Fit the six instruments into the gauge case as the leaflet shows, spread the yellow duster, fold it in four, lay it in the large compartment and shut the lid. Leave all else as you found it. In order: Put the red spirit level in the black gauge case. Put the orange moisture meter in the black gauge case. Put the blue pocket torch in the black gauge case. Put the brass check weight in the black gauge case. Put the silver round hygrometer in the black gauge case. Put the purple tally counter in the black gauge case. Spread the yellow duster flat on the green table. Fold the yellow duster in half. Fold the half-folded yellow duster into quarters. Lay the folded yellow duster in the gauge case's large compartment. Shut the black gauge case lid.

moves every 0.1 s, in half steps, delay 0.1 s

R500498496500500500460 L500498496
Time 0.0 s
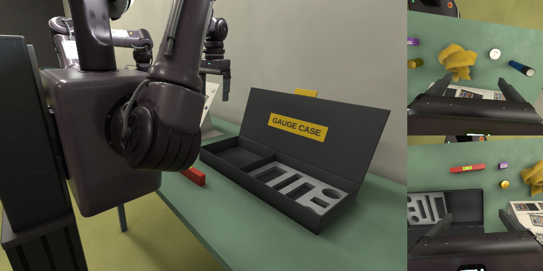C521 R509544448500600500437500578110e499471363 L430564519500600500437500578110e377491467

R498502494500512500460
R495506492500528500460
R491512489500546500460
R489516483500564500460
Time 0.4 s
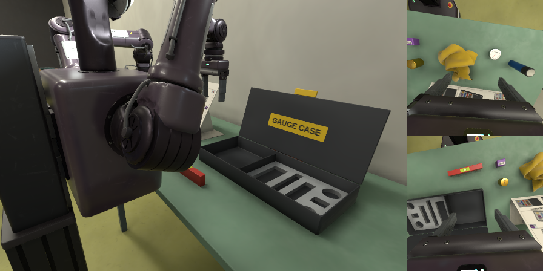C521 R508546447500600500454500589074e501471363 L430564519500600500437500578110e377491467

R489518481500572500471
R487518481500576500500
R487518483500576500500
R487518483500576500500
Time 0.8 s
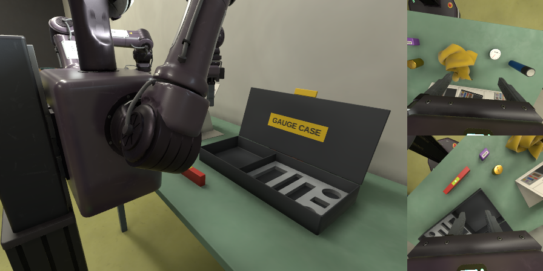C521 R505550443500600500509500600045e508473363 L430564519500600500437500578110e377491467

R487518481500576500500
R487518481500576500500
R487518481500576500500
R487518481500578500500e522512503
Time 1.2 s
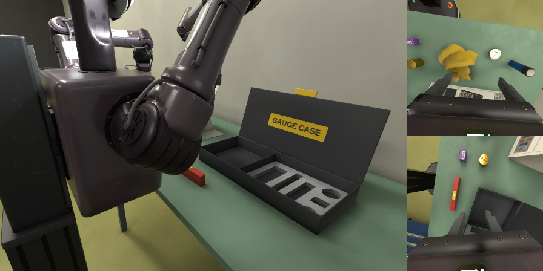C521 R502554440500600500562500578045e516477363 L430564519500600500437500578110e377491467

R487518483500578500500e518510501
R487518483500576500500e514510501
R487520481500576500500e514508499
R487518481500576500500e516510501
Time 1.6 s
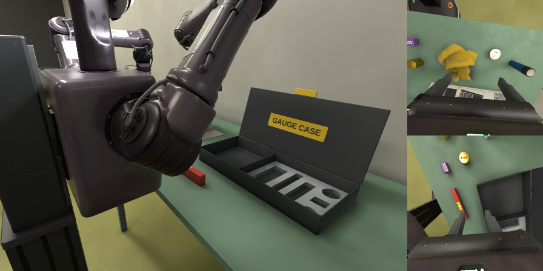C521 R499558437500600500595500530045e520479362 L430565519500600500437500578110e377491467

R489516483500568500500e510506499
R491514487500558500500e506504500
R491512487500556500500
R489514485500560500500
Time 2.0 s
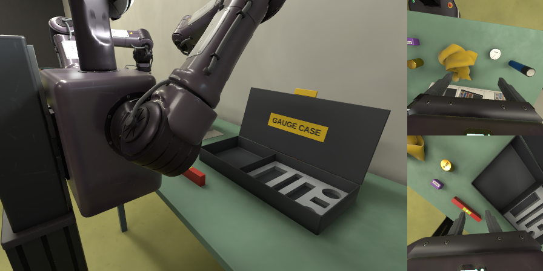C521 R497562434500600500599500483045e523480362 L430564519500600500437500578110e377491467

R489516483500566500500e508506501
R487516483500572500500e506504500
R487518483500576498500e514514505
R487520483500576500500e508510503
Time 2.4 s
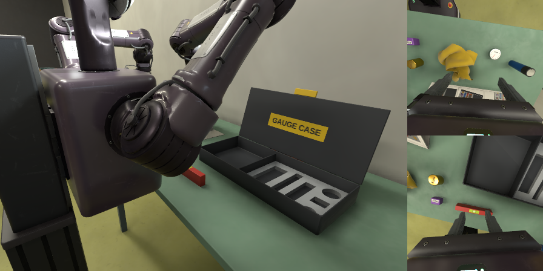C521 R495566431500600500576500435045e526483362 L430564519500600500437500578110e377491467

R487518483500578500500e508506501 L500498498
R487518481500578500500e514514507
R487518481500576500500e519520509
R489518483500576500500e506508504
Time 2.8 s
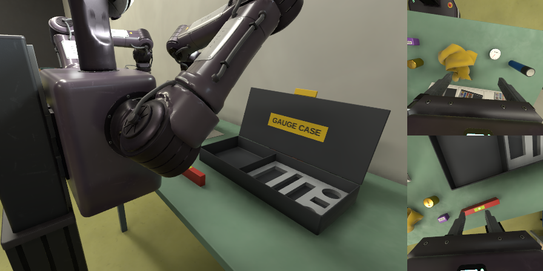C521 R492570427500600500528500404045e529485362 L430565519500600500437500578110e377491467

R487518483500578500500e504506502
R487518481500578500500e510514507
R487518481500576500500e515520511
R487518483500576500500e504506504
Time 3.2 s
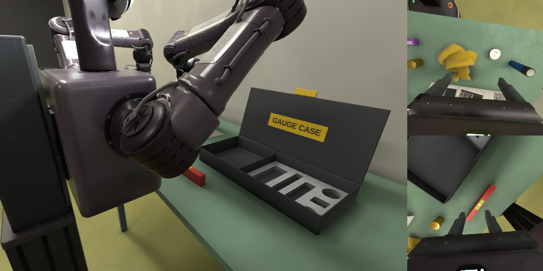C521 R489574424500600500470500405045e531488363 L430564519500600500437500578110e377491467

R487524483500576500500e502504504
R489528483500574500500e511516511
R491536487500554500500
R495544492500528500500
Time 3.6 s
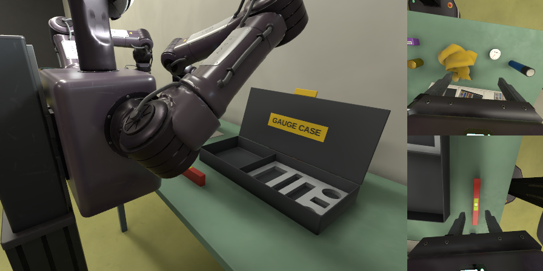C521 R487581421500600500427500432045e532491365 L430564519500600500437500578110e377491467

R498534496500510500500
R498514496
hold
hold
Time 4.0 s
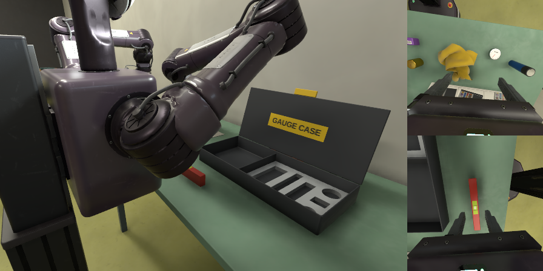C521 R486586421500600500424500435045e533493367 L430565519500600500437500578110e377491467

hold
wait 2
R502498496
hold
hold
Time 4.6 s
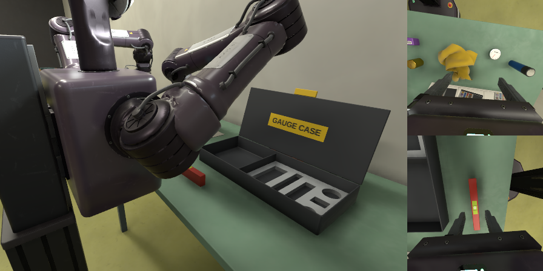C521 R486585421500600500424500435045e533493367 L430565519500600500437500578110e377491467

hold
R498520498502500500500
R498542500
R498558500
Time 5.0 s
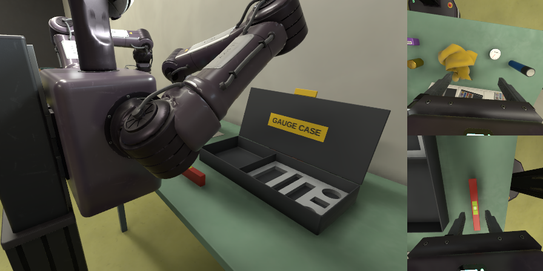C521 R486589421500600500424500435045e534495369 L430564519500600500437500578110e377491467

R498564500
R500554498e501524522
R500538498502500500460e499516514
R500520498502500500460e501510508
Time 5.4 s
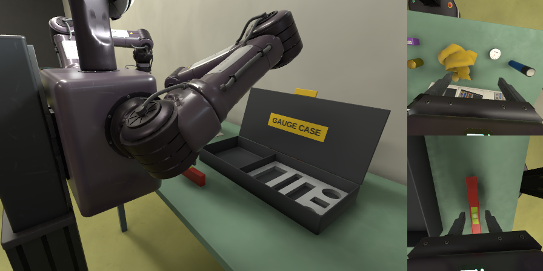C521 R486601421500600500424500435045e535501373 L430565519500600500437500578110e377491467

R500506496500500500460
hold
R500498498500500500461
hold
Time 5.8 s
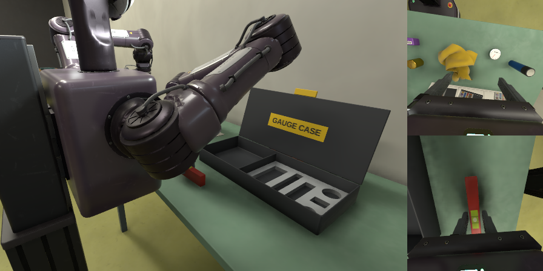C521 R486603421500600500424500435022e535501374 L430564519500600500437500578110e377491467

hold
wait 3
R500496498 L500496496
R500488498e498490502 L500488498e504490504
R500478496e500480502 L500478498e502478504
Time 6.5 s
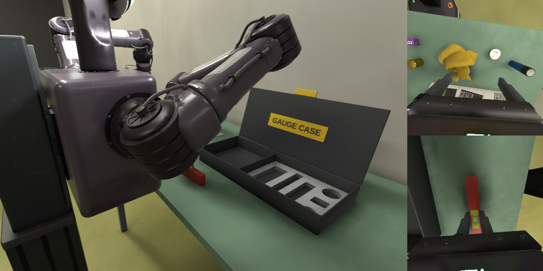C521 R486602421500600500424500435021e535500374 L430564519500600500437500578110e377490467

R498468496e500470502 L498468496e502470504
R498460496e498462500 L498460496e504462502
R500452498e498458498 L500452496e506456500
R500450498e500458498 L500450496e506456502
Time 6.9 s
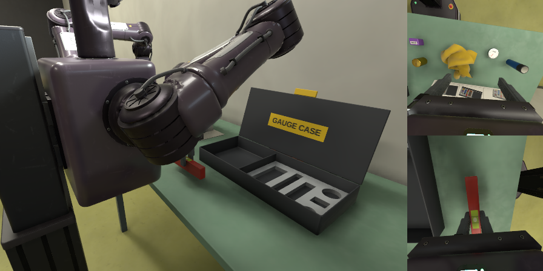C521 R486593421500600501424501435021e534492373 L430555519500600500437500578110e377482466

R500452498e500458500 L500452498e506458502
R500456498e500460500 L500456498e504458502
R500458498e500460502 L500458498e504460502
R500462496e500462502 L500460496e502460504
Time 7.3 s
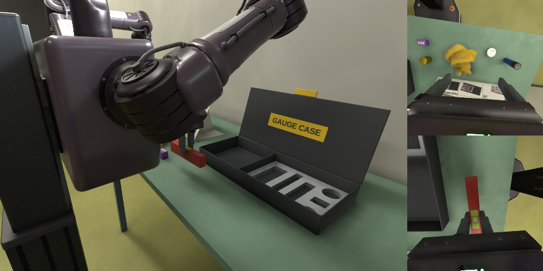C521 R486583421500600500424500435021e535483373 L430545519500600500437500578110e377473466

R500460496e500460502 L500458496e502460504
R500458496e500460502 L500456496e504458504
R500456498e500458500 L500456496e504458502
R500458498e498460502 L500458496e504460502
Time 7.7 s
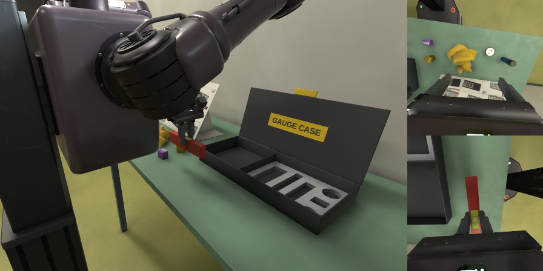C521 R486574421500600501424500435021e535474373 L430536519500600500437500578110e377464466

R500460498e500462502 L498462498e504462504
R500460496e500462502 L498460498e504460504
R500458496e500460502 L500458496e504458504
R500458496e500460502 L500456496e504458504
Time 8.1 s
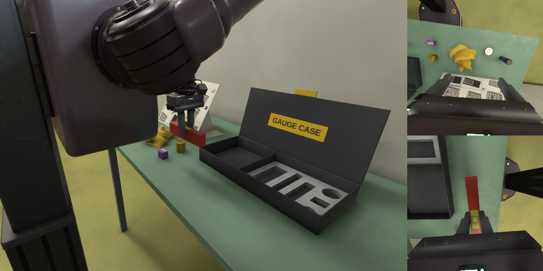C521 R486566421500600500424500435021e535465373 L430528519500600500437500578110e377455466

R500456498e498458502 L500454496e504458502
R500458498e498460502 L500458496e504460504
R500458496e500460502 L500458496e504460504
R500458496e500460502 L500458496e504458504
